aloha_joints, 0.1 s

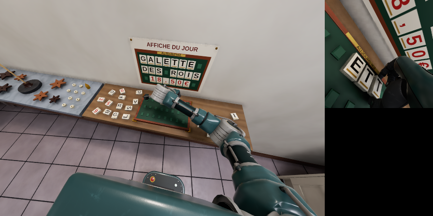R joints 51 9 -70 91 7 -104 53, 554 26 909, 0 -40 -91, 100 -1 0, 26, tips 15 18 124, 15 74 125, 7 44 69, -10 41 62, -22 40 56. Torso joints 756. Base. Camera 124 13 1466, 55 12 -82, 21 -98 0
[0.895, 0.162, -1.224, 1.581, 0.125, -1.812, 0.934, 0.27, 0.015, 0.018, 0.124, 0.015, 0.074, 0.125, 0.007, 0.044, 0.069, -0.010, 0.041, 0.062, -0.022, 0.040, 0.056, 0.756, 0.000, 0.000, 0.000]

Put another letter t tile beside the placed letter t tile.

[0.895, 0.163, -1.226, 1.583, 0.125, -1.812, 0.932, 0.29, 0.014, 0.017, 0.124, 0.015, 0.075, 0.125, 0.007, 0.044, 0.069, -0.010, 0.041, 0.061, -0.022, 0.039, 0.056, 0.756, 0.000, 0.000, 0.000]
